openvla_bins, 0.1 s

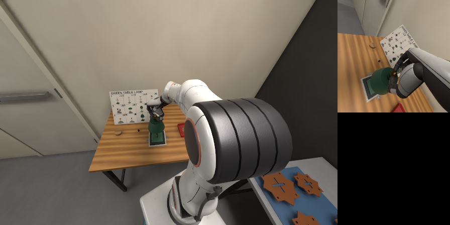R -90 38 772, -1 74 67, -72 -47 51, 10, tips 24 44 154, 25 86 156, 9 64 89, -14 61 79, -31 59 72. Camera 797, 0 -73 -68

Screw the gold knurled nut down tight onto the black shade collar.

128 128 128 128 138 138 0 128 128 128 128 128 128 128 128 128 128 128 128 128 128 128
